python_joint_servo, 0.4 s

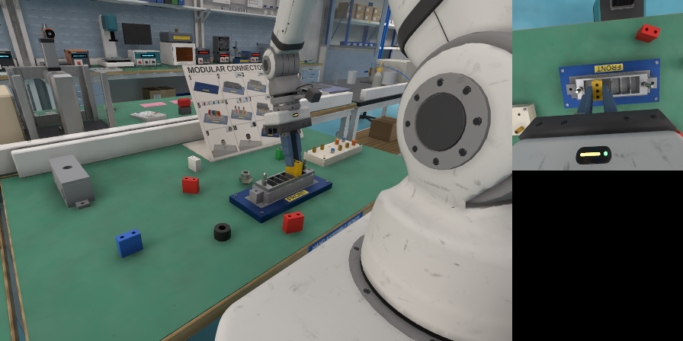R joints 26 36 113 -10 46 161, 435 -215 83, -28 0 -96, -1 100 0, 17. Torso joints 529. Base. Camera 26 275 346, 67 -61 -42, -66 -75 4
arm.servo_j([0.455, 0.636, 1.976, -0.179, 0.794, 2.818])
arm.gripper.move(0.017)
torso.move(0.529)
base.move(0.000, 0.000, 0.000)

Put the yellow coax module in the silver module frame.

arm.servo_j([0.455, 0.671, 1.976, -0.185, 0.760, 2.826])
arm.gripper.move(0.000)
